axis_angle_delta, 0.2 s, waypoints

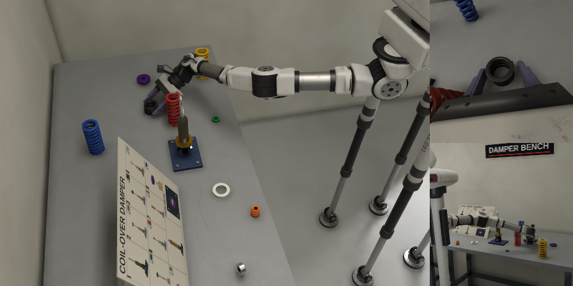R 911 -398 801, 80 19 -57, 23 -97 0, 68. Base. Camera 1057 861 1937, -20 -65 -73, -95 30 0

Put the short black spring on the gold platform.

position: -0.1 0.0 0.1; rotation: -0.31 -0.32 -0.90 0.1
base: 0.0 0.0 0.0
